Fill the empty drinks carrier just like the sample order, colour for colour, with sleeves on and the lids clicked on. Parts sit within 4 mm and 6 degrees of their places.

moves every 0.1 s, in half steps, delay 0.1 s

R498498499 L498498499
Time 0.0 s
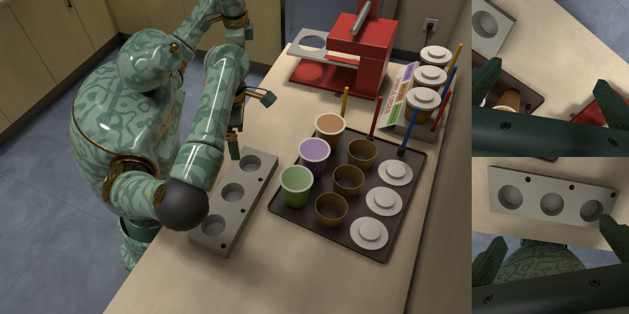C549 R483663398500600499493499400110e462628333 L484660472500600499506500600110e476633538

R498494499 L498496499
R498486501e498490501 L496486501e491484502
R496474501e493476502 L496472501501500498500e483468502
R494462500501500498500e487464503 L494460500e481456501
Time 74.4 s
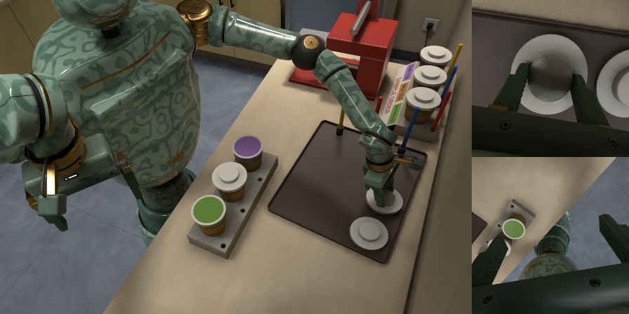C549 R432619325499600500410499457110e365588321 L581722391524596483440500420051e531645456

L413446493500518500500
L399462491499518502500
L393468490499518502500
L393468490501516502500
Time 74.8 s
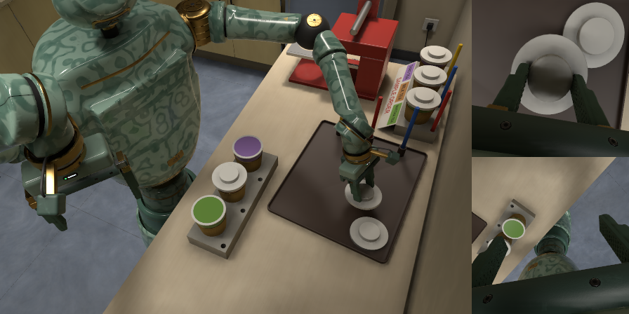C549 R432619325499600500410499457110e365588321 L560711388522595479429500430051e535634466

L391468489499518502500e502470501
L393470490499518502500
L391470489499518502500
L391470489502516501500
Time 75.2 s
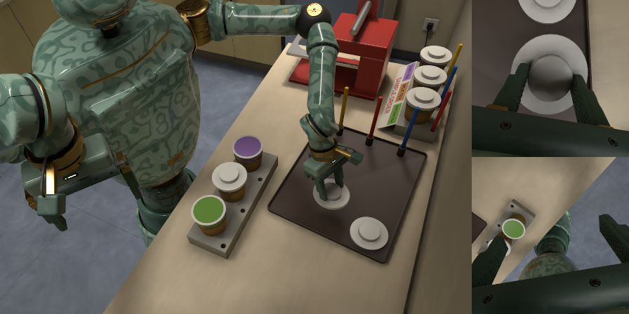C549 R432619325499600500410499457110e365588321 L540705386519595476422500438051e535629467

L393468490502516501500
L391468489499518502500
L391468489499518502500
L393470490499518502500
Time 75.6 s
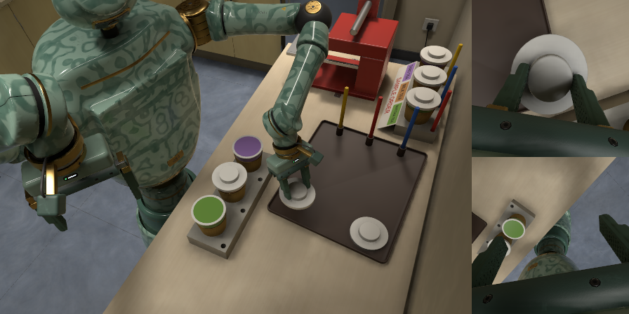C549 R432619325499600500410499457110e365588321 L514698383515595474414500450051e533624460

L393470490500518500500
L393470490500516500500e480476443
L393468490499516502500
L393470490501518502500
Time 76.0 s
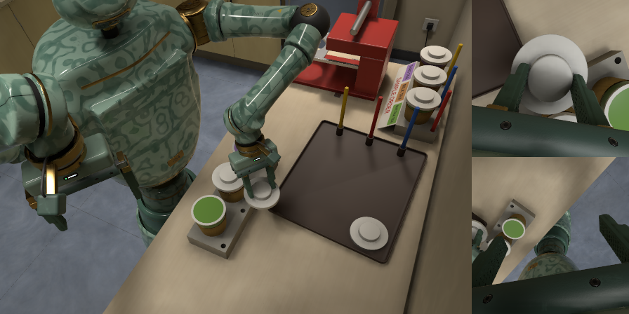C549 R432619325499600500410499457110e365588321 L491691381512595472408500461051e529620448

L395476490502518501500
L405486491500516500500
L435508495499514502500
L469526498499512502500
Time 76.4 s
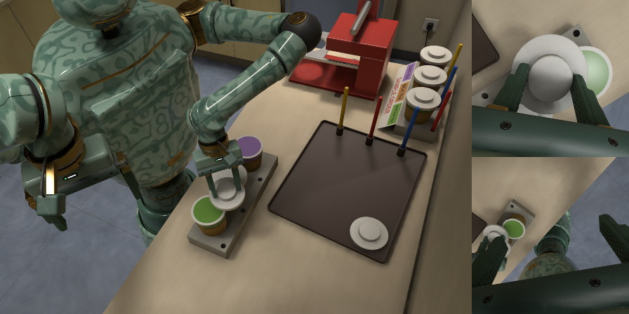C549 R431619325499600500410499457110e365588321 L471689378509596472404501472051e523619435

L492522500
hold
hold
hold
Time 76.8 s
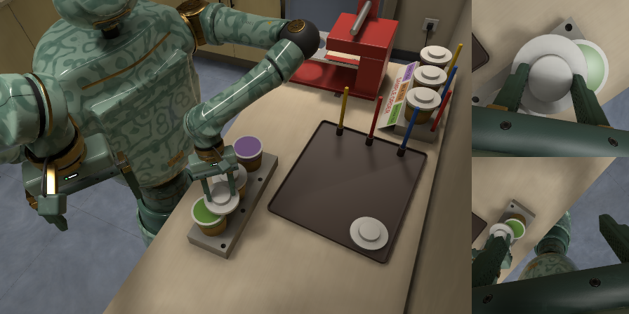C549 R432619325499600500410499457110e365588321 L470692378507596471403500475051e522621434

L485500494
L470502488
L459506483
L458508480
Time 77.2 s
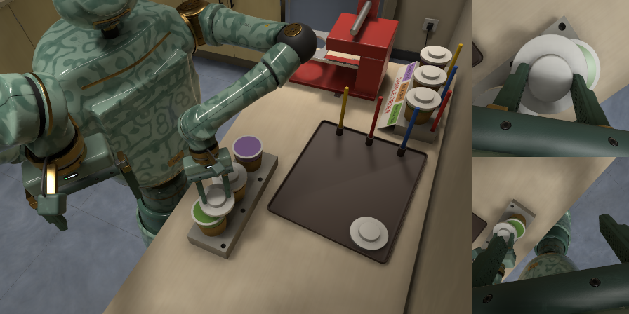C549 R432619325499600500410499457110e365588321 L465693376508596472403500475051e519622429

L469510485
L485514494
L496516501
L499518502500500500507
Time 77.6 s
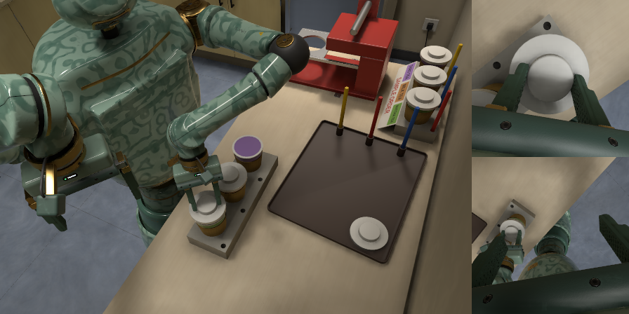C549 R432619325499600500410499457110e365588321 L461696374508596471403500475052e516624425

L500522500
L498524499
L499524502
L499528502500500500505
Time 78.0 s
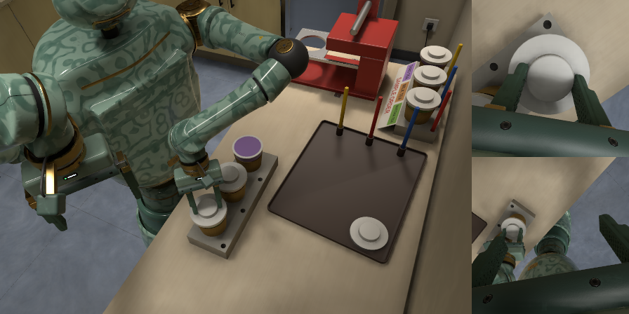C549 R431618325499600500410499457110e365588321 L461699374508595471403501475053e515626425

L499528502
L499528502
L499528502503500503500
hold
L499526502
L499512502
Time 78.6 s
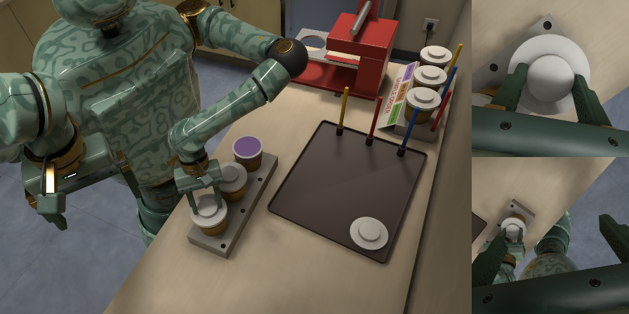C549 R431619325499600500410499457110e365588321 L461699374509595470403501475054e515626424

L499496502
L500482500
L500470500
L499474502
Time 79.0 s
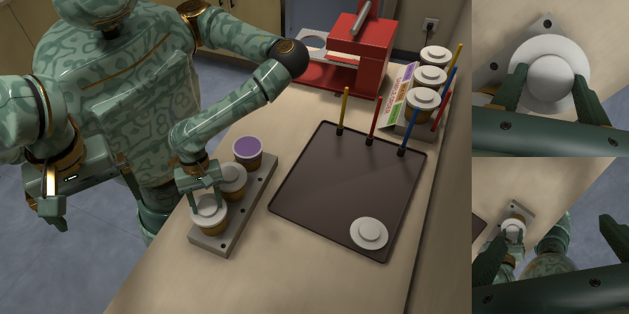C549 R432619325499600500410499457110e365588321 L461698374508596472403500475054e516625425

L499488502
L500492500
hold
hold
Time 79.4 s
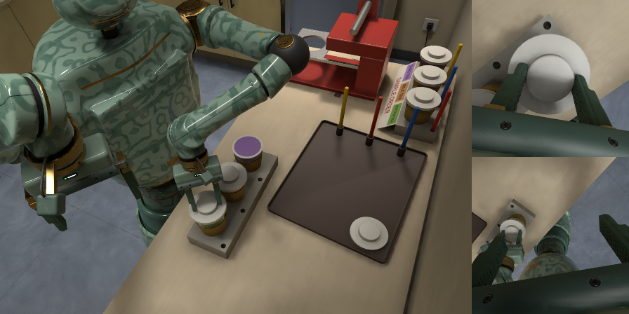C549 R432619325499600500410499457110e365588321 L461695374508596472403500475054e516624425

L498498501
L498510501
L499520502
L499516502
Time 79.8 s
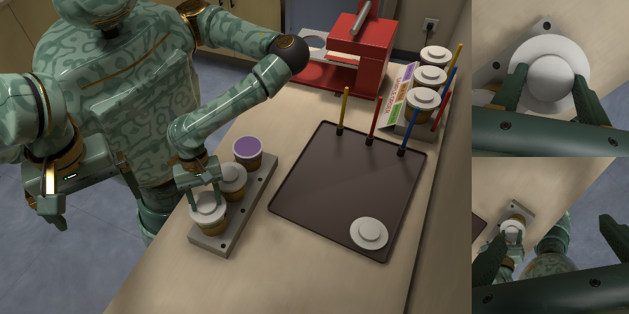C549 R432619325499600500410499457110e365588321 L461697374508596472403500475054e516625425

L499510502500500500514
hold
hold
hold
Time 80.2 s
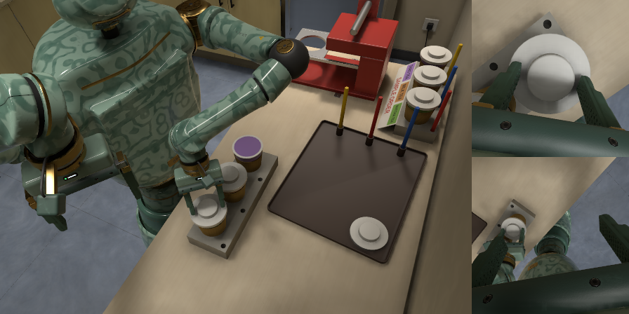C549 R432618325499600500410499457110e365588321 L461699374508596471403500475068e515626425

L500496500
L502480501
L508462500500498500500
L538456498498496499500
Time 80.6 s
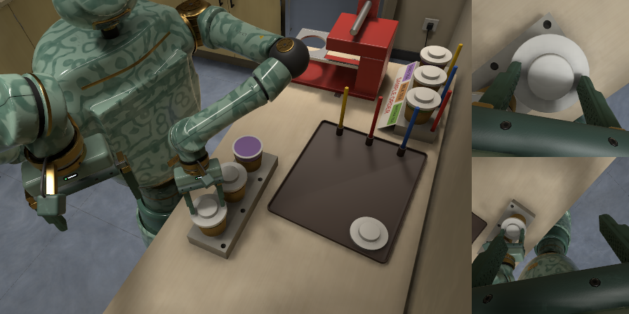C549 R432619325499600500410499457110e365588321 L461696374508596471403500475068e516623426

L570464494498494499506e533468546
L595492494498494499500
L605518493499496498500
L605532493499496498500
